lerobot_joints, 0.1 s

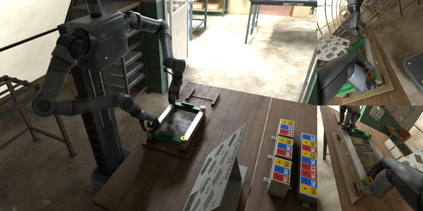R joints -7 53 -43 128 16 -48 23, 395 -145 99, 0 -2 -100, 81 59 -1, 31, tips 17 24 123, 26 72 124, 6 70 124, -14 43 56. L joints 20 69 -58 124 71 -40 -30, 394 152 97, -2 2 -100, -20 98 3, 30, tips 16 -23 123, 26 -70 125, 6 -70 124, -14 -42 56. Torso joints 817. Base. Camera 916 -933 893, -41 71 -57, 88 46 -6
{"right_j1.pos": -7.0, "right_j2.pos": 53.3, "right_j3.pos": -43.3, "right_j4.pos": 128.0, "right_j5.pos": 15.9, "right_j6.pos": -48.1, "right_j7.pos": 23.1, "right_grip.pos": 32, "right_thumb_x.pos": 16.6, "right_thumb_y.pos": 23.5, "right_thumb_z.pos": 123.2, "right_index_x.pos": 25.8, "right_index_y.pos": 72.1, "right_index_z.pos": 124.1, "right_middle_x.pos": 5.6, "right_middle_y.pos": 69.9, "right_middle_z.pos": 124.4, "right_ring_x.pos": -13.6, "right_ring_y.pos": 43.1, "right_ring_z.pos": 56.4, "left_j1.pos": 20.3, "left_j2.pos": 69.3, "left_j3.pos": -57.7, "left_j4.pos": 123.6, "left_j5.pos": 71.0, "left_j6.pos": -40.1, "left_j7.pos": -30.1, "left_grip.pos": 32, "left_thumb_x.pos": 16.1, "left_thumb_y.pos": -23.1, "left_thumb_z.pos": 122.9, "left_index_x.pos": 25.6, "left_index_y.pos": -69.8, "left_index_z.pos": 125.1, "left_middle_x.pos": 5.6, "left_middle_y.pos": -70.2, "left_middle_z.pos": 124.3, "left_ring_x.pos": -13.5, "left_ring_y.pos": -42.5, "left_ring_z.pos": 56.3, "t1.pos": 817.2, "forward.pos": 0.0, "left.pos": 0.0, "turn_left.pos": 0.0}

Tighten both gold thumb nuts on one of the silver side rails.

{"right_j1.pos": 8.0, "right_j2.pos": 65.7, "right_j3.pos": -51.6, "right_j4.pos": 127.2, "right_j5.pos": 44.5, "right_j6.pos": -38.8, "right_j7.pos": -1.8, "right_grip.pos": 31, "right_thumb_x.pos": 16.9, "right_thumb_y.pos": 23.3, "right_thumb_z.pos": 123.0, "right_index_x.pos": 25.8, "right_index_y.pos": 70.0, "right_index_z.pos": 123.9, "right_middle_x.pos": 5.6, "right_middle_y.pos": 70.1, "right_middle_z.pos": 124.4, "right_ring_x.pos": -13.6, "right_ring_y.pos": 42.0, "right_ring_z.pos": 61.6, "left_j1.pos": 5.4, "left_j2.pos": 65.2, "left_j3.pos": -50.0, "left_j4.pos": 127.1, "left_j5.pos": 40.6, "left_j6.pos": -38.7, "left_j7.pos": 2.9, "left_grip.pos": 31, "left_thumb_x.pos": 16.2, "left_thumb_y.pos": -22.8, "left_thumb_z.pos": 122.5, "left_index_x.pos": 25.3, "left_index_y.pos": -69.0, "left_index_z.pos": 125.1, "left_middle_x.pos": 5.6, "left_middle_y.pos": -69.3, "left_middle_z.pos": 124.0, "left_ring_x.pos": -13.4, "left_ring_y.pos": -42.3, "left_ring_z.pos": 56.6, "t1.pos": 817.4, "forward.pos": -0.1, "left.pos": 0.0, "turn_left.pos": 0.0}
